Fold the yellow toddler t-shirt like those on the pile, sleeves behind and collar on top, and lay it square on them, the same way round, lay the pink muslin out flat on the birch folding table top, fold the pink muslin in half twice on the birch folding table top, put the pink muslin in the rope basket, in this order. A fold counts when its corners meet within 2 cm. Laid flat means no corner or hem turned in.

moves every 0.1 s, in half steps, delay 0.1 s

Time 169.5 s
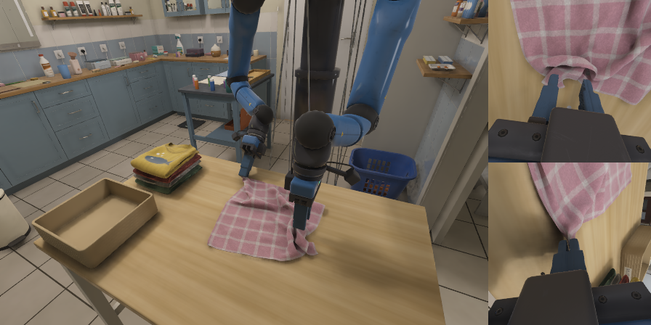C531 R491612414466567434469426441003e488558528 L527603351496600493546508588032e580565414

L517498474504500496500
L510498485
hold
L500500500500500500500
hold
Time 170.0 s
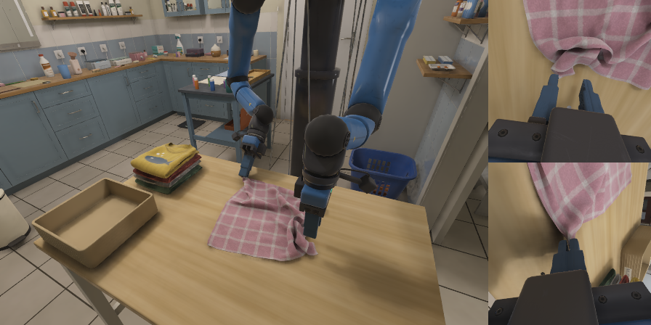C531 R491612414466567434469426441003e488558528 L531602345498600497546504588032e579563409

L500500500500492500510
L500498500500458502500
L500498500502420502500
L500500500502402502500
L500500500502400502500
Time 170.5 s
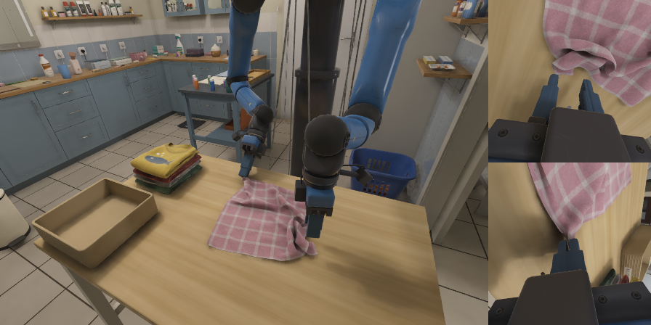C531 R491612414466567434469426441003e488558528 L531602345498600497507503600037e579563409

L500500502502400504500
L500500500502400504500
L500500500502400502500
L500498500502400502500
L500498500502400504500
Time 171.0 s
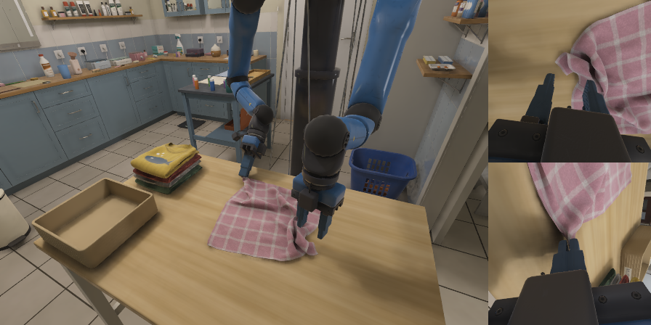C531 R491612414466567434469426441003e488558528 L531602345499600497422501563042e579563409

L500500500502400504500
L502500500502400502500
L500500500502400502500
L500500500502400504500
L500500500502404504500
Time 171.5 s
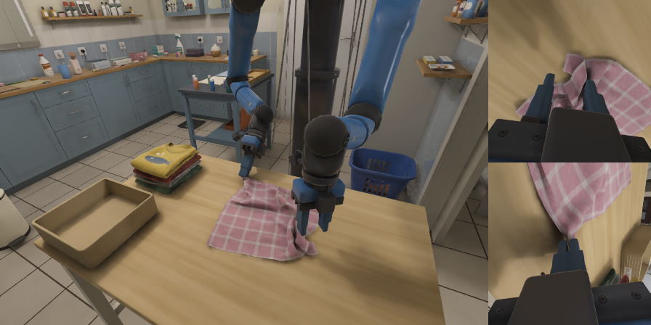C531 R491612414466567434469426441003e488558528 L531602345499600497404498473042e578563409

L503510490502428500500
L504522480504454498500
L505526476504466498500
L505528478504470498500
L502528484502470500500
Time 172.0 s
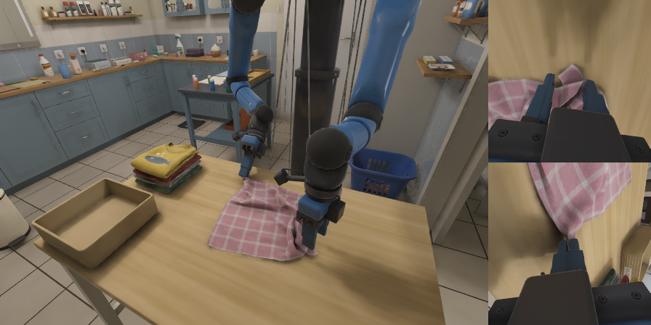C531 R491612414466567434469426441003e488558528 L532607341500600500433500426042e578562406

L499530492500470500500
L496528500500472500500
L496526504498478500500
L496522502498488500500
L498518502500496500500
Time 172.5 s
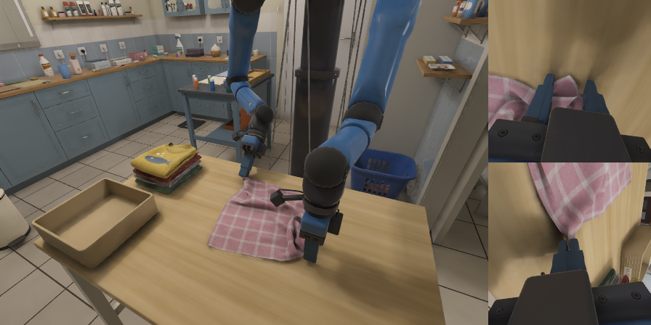C531 R491612414466567434469426441003e488558528 L532615339500600500453500412042e577561405

hold
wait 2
L500504502500500500497
hold
hold
L502504500
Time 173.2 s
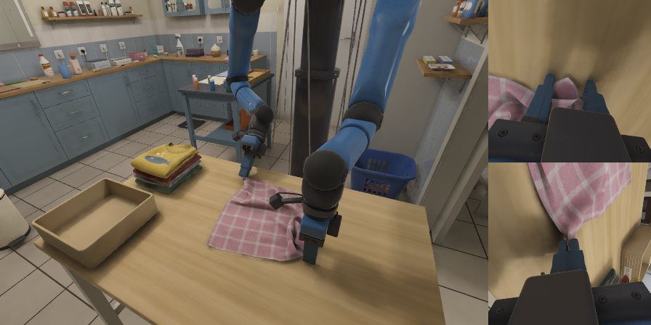C531 R491612414466567434469426441003e488558528 L531616339500600500454500411041e577561405

L502504500500502500497
hold
L500504500500500500497
hold
L500504500498500500497
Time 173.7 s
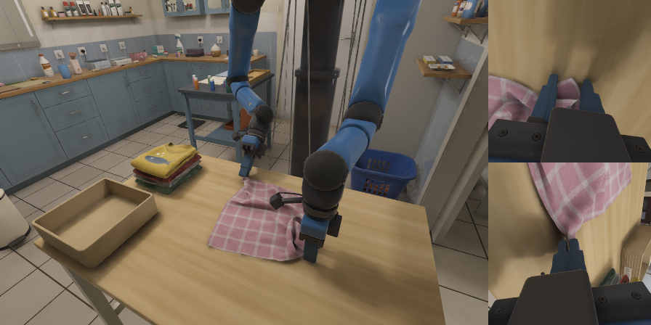C531 R491612415466567434469426441003e488558528 L531616340500600501454501411033e577561405

hold
L500504500500500500497
hold
L500504500500502500497
hold
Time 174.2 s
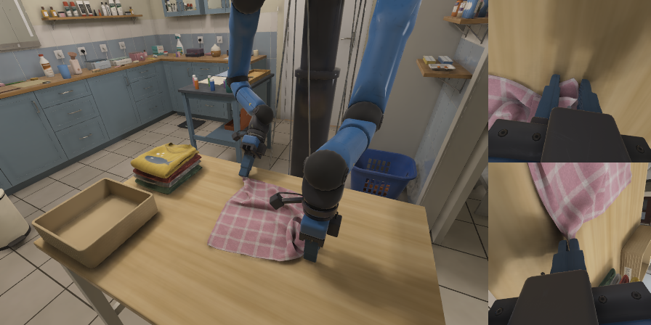C531 R491612415466567434469426441003e488558528 L531616340500600500454500411025e577561405

L502504500500500500497
hold
L500504500500500500497
hold
L500504500498500500497
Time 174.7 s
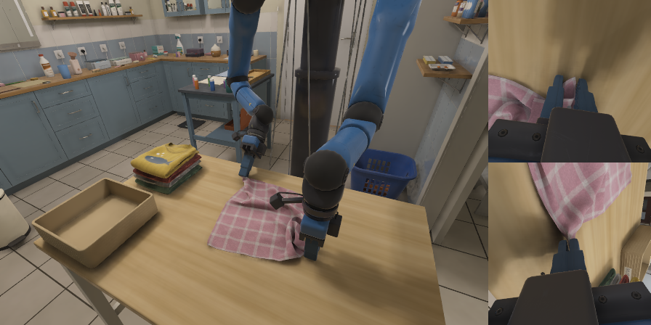C531 R491612415466567434469426441003e488558528 L531616340500600501454500411019e577561405

hold
L502504500500502500497
hold
L500504500500500498497
hold
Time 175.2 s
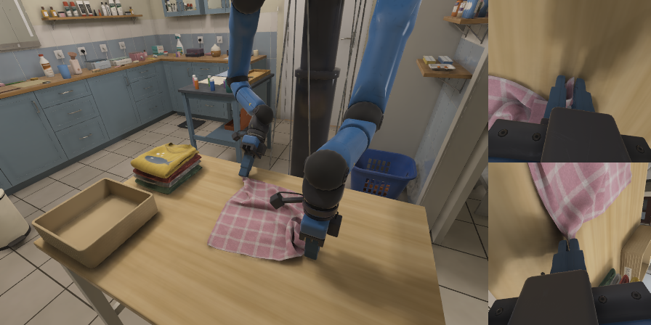C531 R491612415466567434469426441003e488558528 L531616340500600500453500411011e577561405

L502504500500500500497
hold
L500504500500500500497
hold
hold
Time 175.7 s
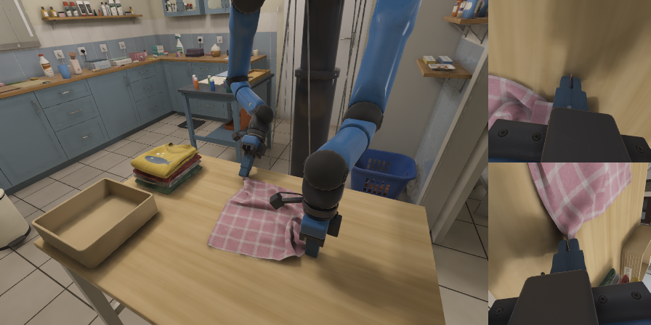C531 R491612415466567434469426441003e488558528 L531616340500600500454500411003e577561405

L502504500
hold
L502504500500502500507
hold
L504504500
hold
L504504500
L504504500500500498500
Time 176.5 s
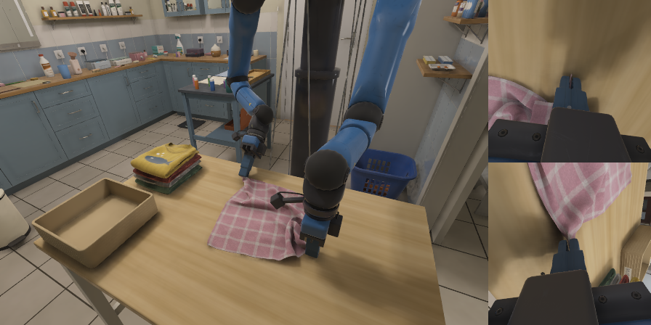C531 R491612415466567434469426441003e488558528 L532616340499600500454500411003e578562405

hold
L504504500
hold
hold
L504504500
hold
hold
hold
L504504502
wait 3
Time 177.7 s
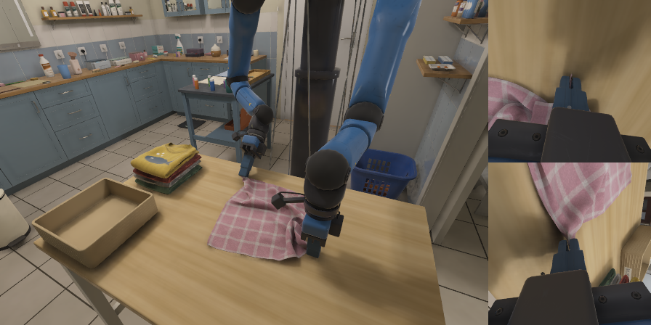C531 R491612414466567434469426441003e488558528 L532616340500600500454500411003e578562405

hold
hold
hold
L504504502
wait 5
L502498500500506500505
L500490496500514500500
L499480492500522500500
L497472488500526500500
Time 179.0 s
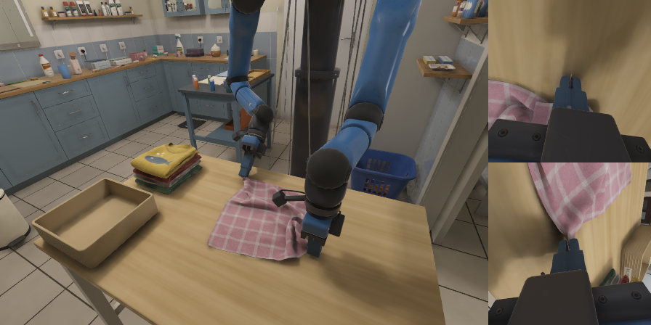C531 R491612414466567434469426441003e488558528 L532615339500600500448500415003e578562405

L495474487500528500500
L493478487500530500500
L492486485500530500500
L492492485500530498500
L490494483500530500500
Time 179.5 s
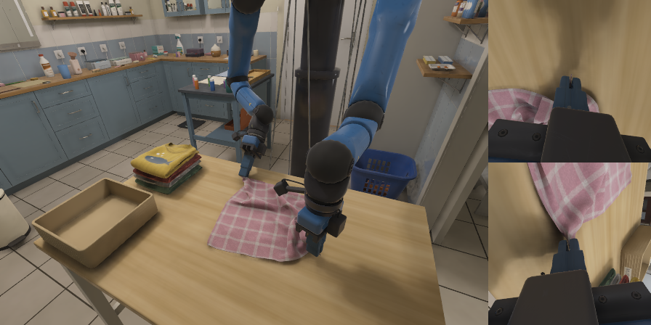C531 R491612414466567434469426441003e488558528 L531609335500600500426500433003e576559402

L488496482500528500500
L488496484500528500500
L486496484500530500500
L484498484500528500500
L484498482500528500500
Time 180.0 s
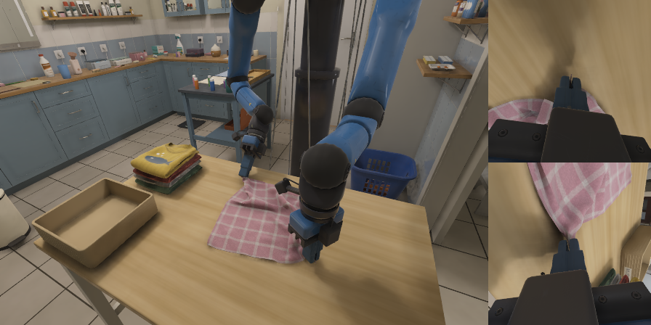C531 R491612414466567434469426441003e488558528 L527608331500600500410500456003e572556397

L487498486500524500500
L491498491500516502500
L495500495500508502500
hold
hold
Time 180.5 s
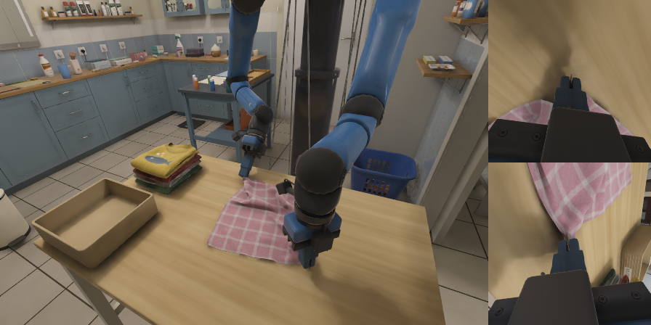C531 R491612414466567434469426441003e488558528 L525608328500600500404500470003e570553394

hold
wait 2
L500500498497500506500
L500500496497500512500
L501502494494500519500
L501504492491500525500
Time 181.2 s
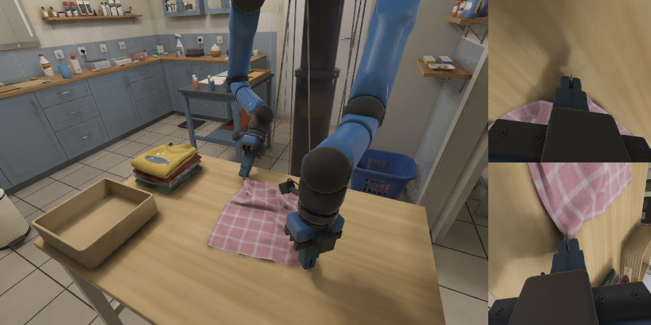C531 R491612414466567434469426441003e488558528 L524608327494600498405493470003e572554395

L501504492491500527500
L501502492493500529500
L501502492493500529500
L501502492491500527500
L501502490491500527500
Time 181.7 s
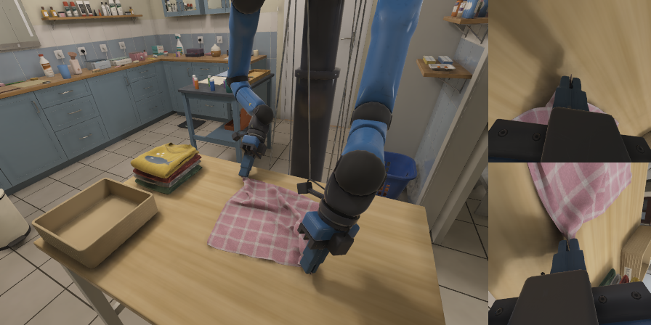C531 R491612414466567434469426441003e488558528 L525609325468594490410466472003e580560400

L501500492491500529500
L501500492491500529500
L503500492491500527500
L501500490491500527500
L501500492493500527500
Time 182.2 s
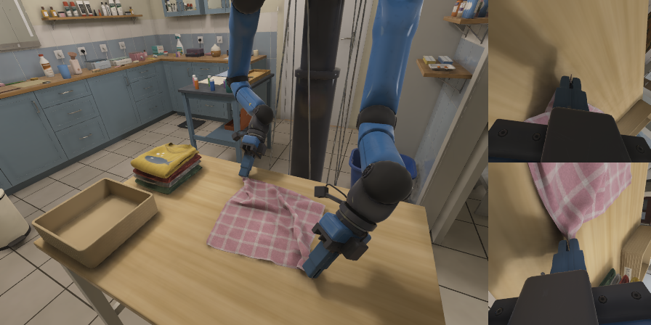C531 R491612414466567434469426441003e488558528 L525609322445581482422442476003e588564406

L501500494493500523500
L502500496494500517500
hold
hold
hold
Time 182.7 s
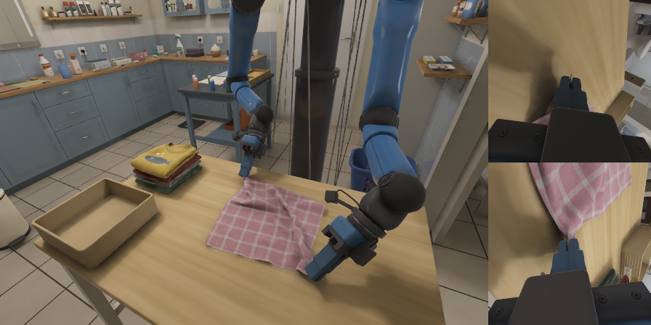C531 R491612414466567434469426441003e488558528 L525609321433571479432429479003e591566409

L504500498500504500500
L510500497500508502500
L515500496500510502500
L519500494500514502500
L521500496500516504500
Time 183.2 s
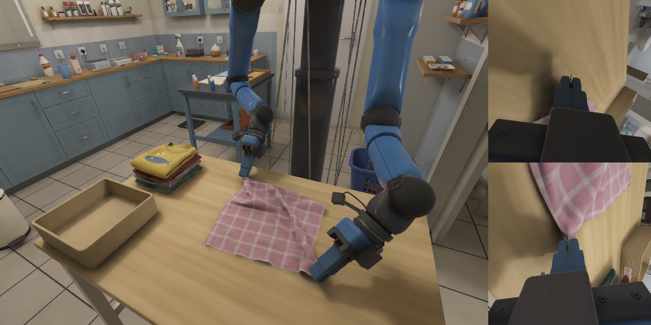C531 R491612414466567434469426441003e488558528 L528609321431570483432429484003e592565408

L521502496500516504500
L516502498500516502500
L514502500500518502500
L514506502500520502500
L514508502500520502500
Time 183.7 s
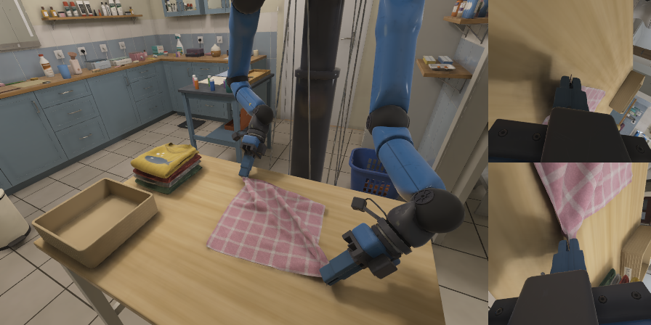C531 R491612414466567434469426441003e488558528 L533610320427568495432426495003e593563402

L512510503500518502500
L508506503500514500500
hold
L502500500500502500500
hold
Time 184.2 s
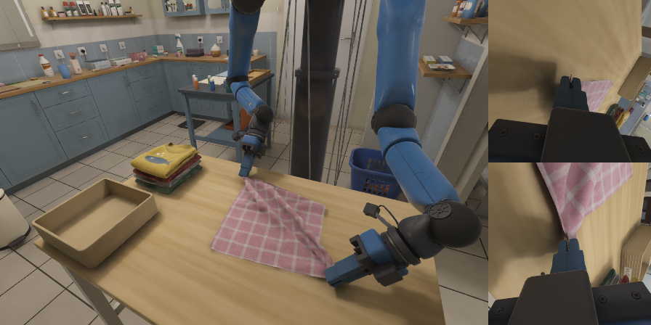C531 R491612414466567434469426441003e488558528 L535612321426567503433426503003e593560396

hold
L500500500500500500515
hold
hold
hold
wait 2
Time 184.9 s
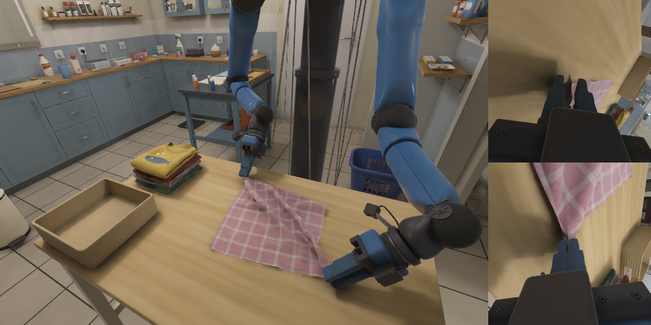C531 R491612414466567434469426441003e488558528 L535612321426567504433426503018e593560396

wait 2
L504498486500502498500
L507496473500506496500
L506490468499510492500
L503488472497514488500
L502482482496520483500
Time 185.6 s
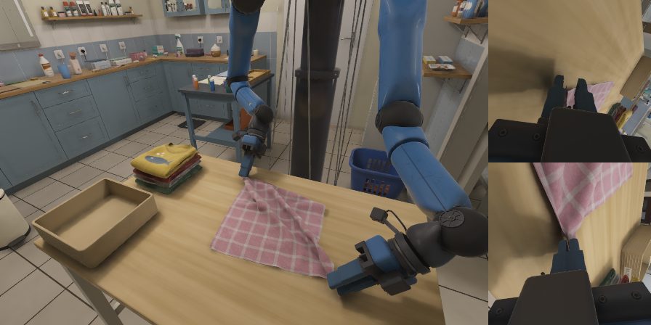C531 R491612414466567434469426441003e488558528 L536611316428569507431428507018e592556389

L503474490494524479500
L503470494495524475500
L502470498495524475500
L502472500493526477500
L504472500488526480500
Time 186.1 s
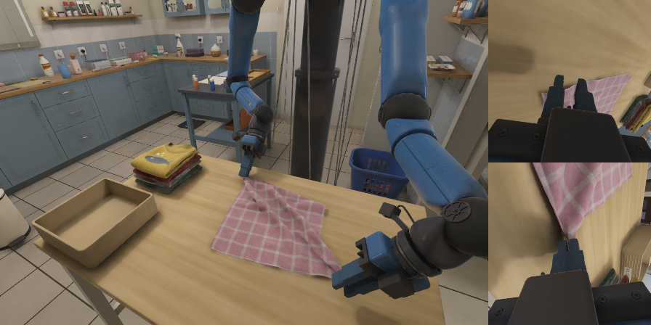C531 R491612414466567434469426441003e488558528 L537604313446582517422443525018e587549381

L504474502486524482500
L503476506482524486500
L501478512479524487500
L500480516480524486500
L500480520480526486500
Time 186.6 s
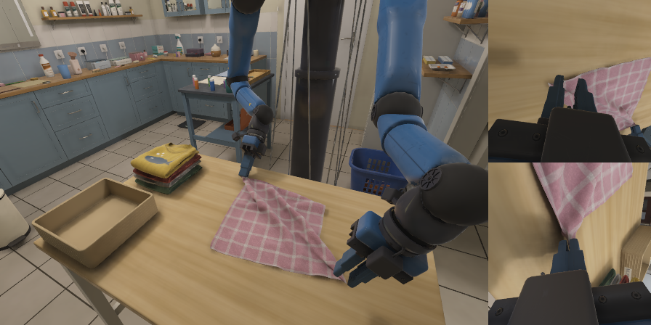C531 R491612414466567434469426441003e488558528 L537598314464592514423462551018e583549382

L499480524479526487500
L499482528481524488500
L498482532481524488500
L500482536480524486500
L498482538480524486500
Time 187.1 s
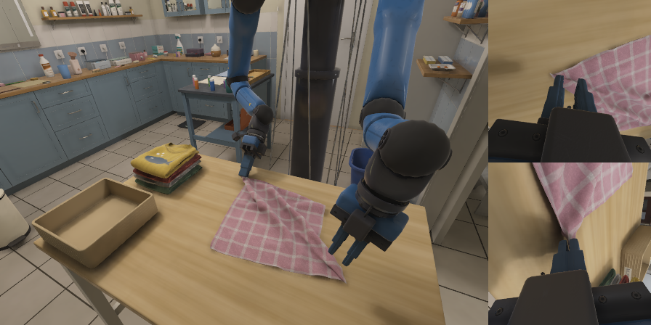C531 R491612414466567434469426441003e488558528 L537592321478597502434484574018e581555391

L498486532485520490500
L499492522489514493500
L501498512
hold
L500500500
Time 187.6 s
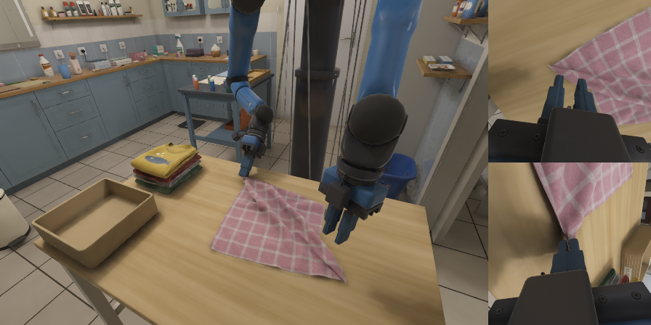C531 R491612414466567434469426441003e488558528 L537589328486599491446500584018e580560399

hold
L500498504
L504500517498502500500
L510502533496506500500
L516502552494508497500
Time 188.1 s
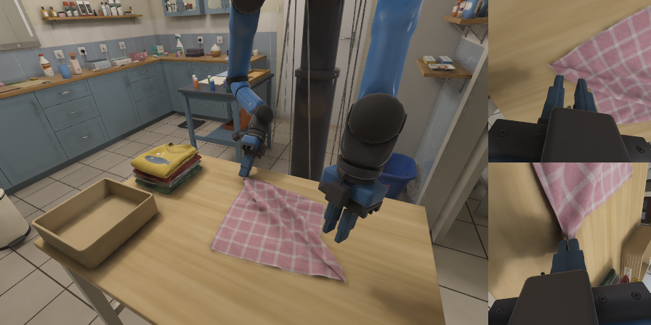C531 R491612414466567434469426441003e488558528 L537589330486599491446500584018e581560401

L520500567492510497500
L522502573492512497500
L522502573492510497500
L522502573492510499500
L522502573492512499500
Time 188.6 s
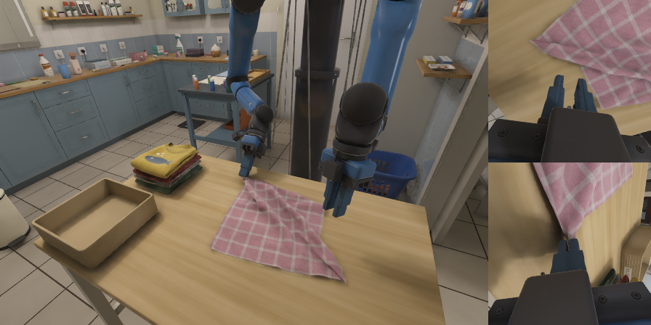C531 R491612414466567434469426441003e488558528 L542590348487598485454508589018e588568417

L524502573492510497500
L522502573492510497500
L522502573492512497500
L522502571492510497500
L518502556494508497500
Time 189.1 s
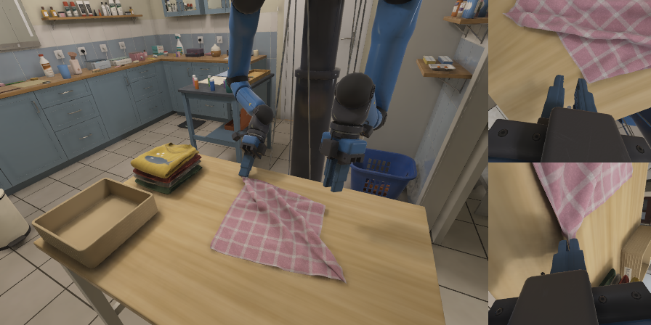C531 R491612414466567434469426441003e488558528 L548590368487597478464516592018e599572436

L511502540496506500500
L506502521498504500500
hold
hold
hold
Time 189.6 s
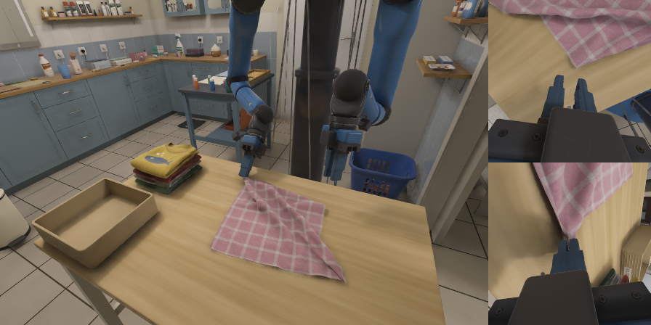C531 R491612414466567434469426441003e488558528 L551590377487596475469520593018e606572444

hold
L494508499502506498493
L490518499505514495500
L484528496507522491500
L480538496509528489500
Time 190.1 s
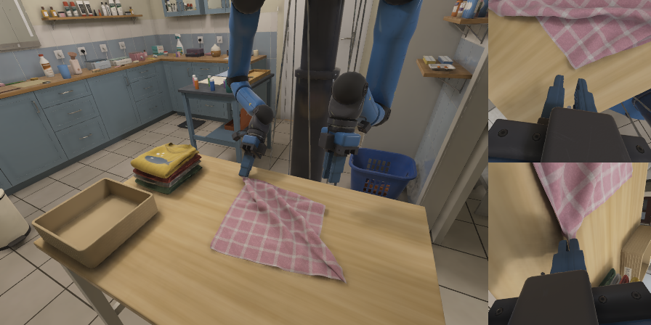C531 R491612414466567434469426441003e488558528 L550592377488597478474519595018e605572443

L482544496511532489496
L486544496511532489500
L490544497510530487497
L492546497509530489500
L494548499511532491500
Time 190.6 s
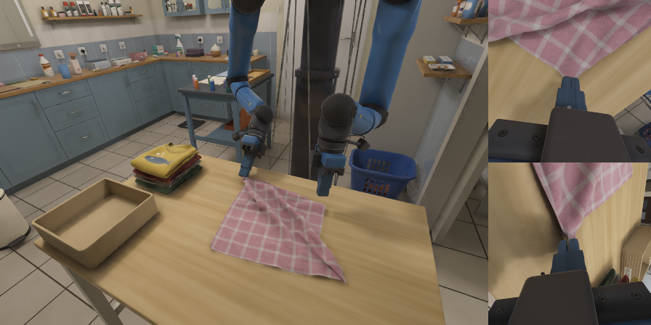C531 R491612414466567434469426441003e488558528 L546604376494599490504510599000e600572438

L496548500511530493500
L498540498509524495500
L498528498506518497500
L500514500502510498500
hold
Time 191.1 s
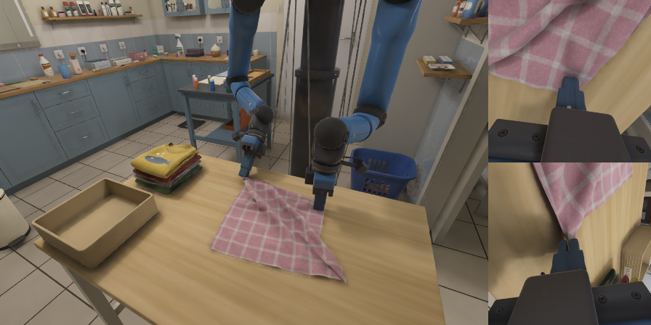C531 R491612414466567434469426441003e488558528 L545616375499600500529500596000e597572435

hold
hold
L503504506
L509504513500496500500
L512504520500494498500
L515504524500494498500
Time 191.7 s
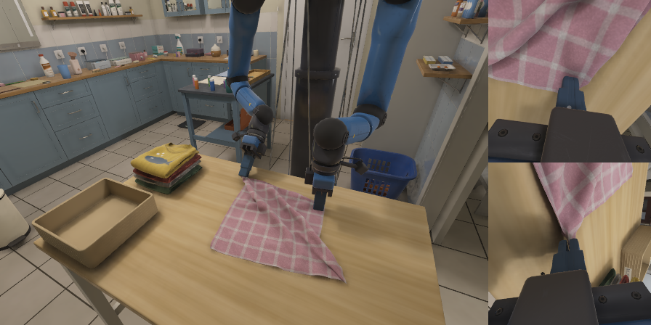C531 R491612414466567434469426441003e488558528 L545616376499600499530501595000e598572436

L517504526502492500500
L519504526502492500500
L517504526500492500500
L517504526500494500500
L517504526500494498500
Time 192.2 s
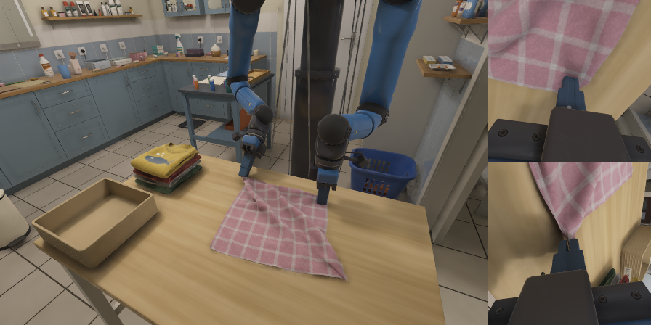C531 R491612414466567434469426441003e488558528 L549616383500600499524501597000e603572441

L517504526502492498500
L517504526502492500500
L517504526500492500500
L519504526500492500500
L517504524500494500500
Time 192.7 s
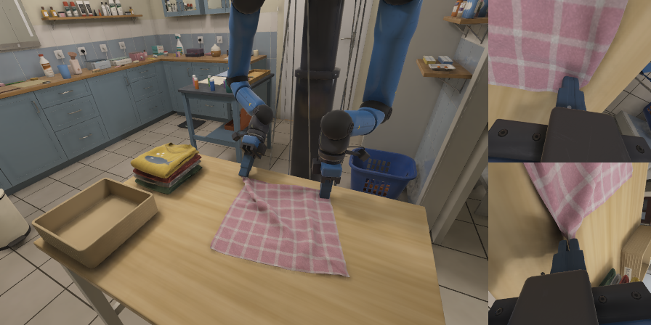C531 R491612414466567434469426441003e488558528 L553616389500600499518501598000e608571446

L514504520500496498500
L510504515502496498500
L507504511502496500500
L504504504
hold
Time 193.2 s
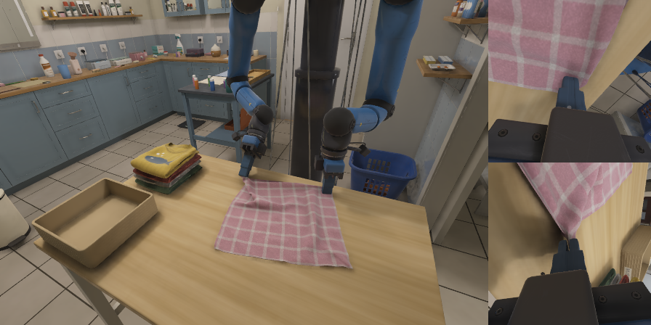C531 R491612414466567434469426441003e488558528 L556616394500600500514500599000e612571450

hold
L508504497
L513504493
L515504492
L515504490
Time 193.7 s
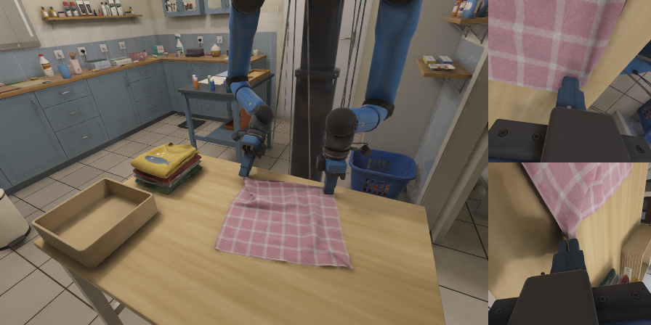C531 R491612415466567434469426441003e488558528 L558616393500600500514500599000e612571450

L511504493
hold
hold
R500500500500500500517
hold
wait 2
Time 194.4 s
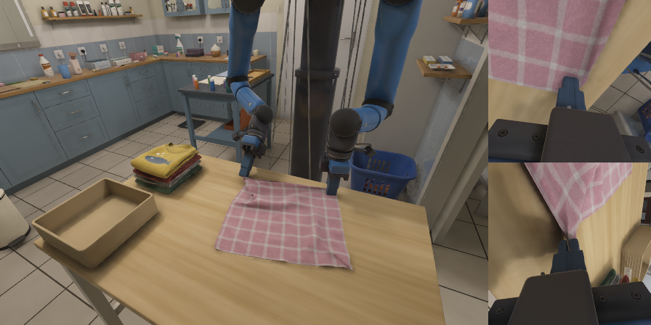C531 R491612415466567434469426441008e488558528 L559616392499600500514500599000e612571451

hold
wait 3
R502500498
hold
hold
hold
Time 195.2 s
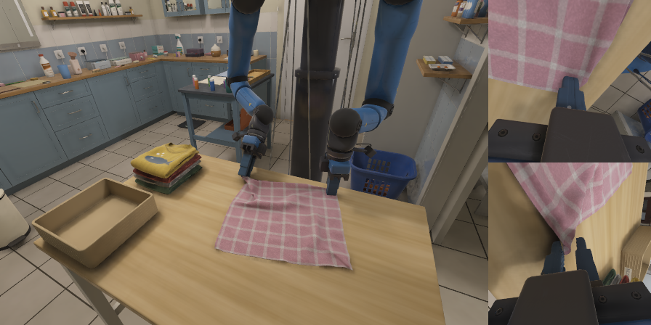C531 R491612414466567434468426441020e488558528 L559616392500600500514500599000e612571451

R498496516502500500500
R496492530504500498500
R496482534507502495500 L502496500496498502500
R496470532511504489500 L502486498489496505500
R499456522514508484500 L502462498485496508500
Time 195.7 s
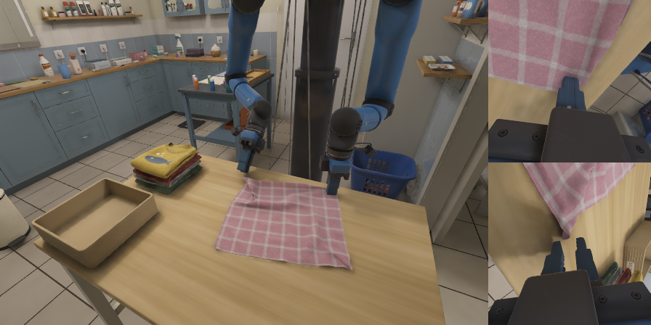C531 R491609421467571437466429438020e486555532 L559615392499600498513502599000e612570451

R500448514514512482500 L500440498481494510500
R502454504512516481500 L498442498485488508500
R498462498510520481500 L497452494491484509500
R495466489508522483500 L495458487495482507500
R494466483508522483500 L494462483495480507500
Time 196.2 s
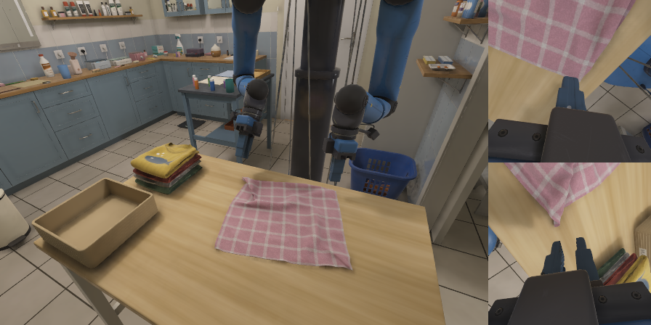C531 R491597423473582450445444437020e495557532 L559601391491598485502516599000e616569455

R493468477508520483500 L490464479495480507500
R491472471508522483500 L489464475495482507500
R492476465508522483500 L488468468495482507500
R491478459508522483500 L484472464495482507500
R487482452508522483500 L483476460495482507500
